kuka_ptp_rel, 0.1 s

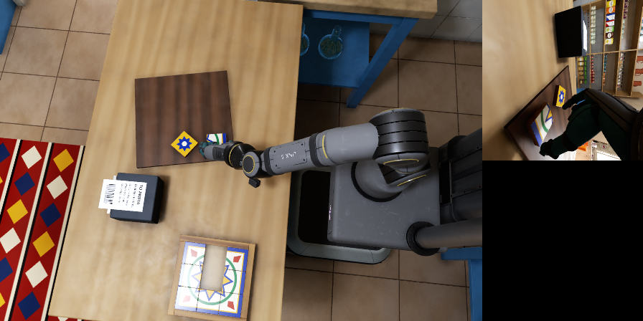R joints -25 17 -17 124 -94 25 73, 510 -30 53, 10 -60 -80, 99 17 0, 45, tips 12 0 104, 12 79 105, 5 36 62. Torso joints 523. Base. Camera 395 270 1032, 4 -26 -97, -99 -11 -1

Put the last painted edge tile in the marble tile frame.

PTP_REL {A1 0.15, A2 0.36, A3 -0.04, A4 0.03, A5 -1.01, A6 0.05, A7 0.77}
GRIP(45.3)
